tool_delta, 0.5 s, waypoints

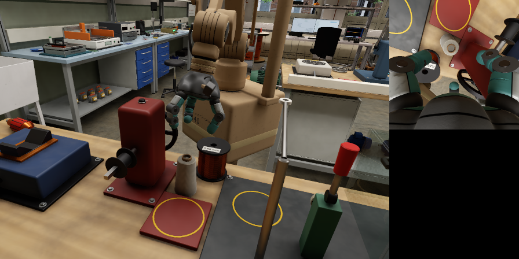R 4 253 548, -16 96 -22, -93 -7 37, 84, tips 0 -52 119, 45 26 119, -45 26 119. Camera 459, 2 45 89, 100 -5 0

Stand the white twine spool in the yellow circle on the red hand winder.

R503492537499494506501t500500500i500500500m500500500
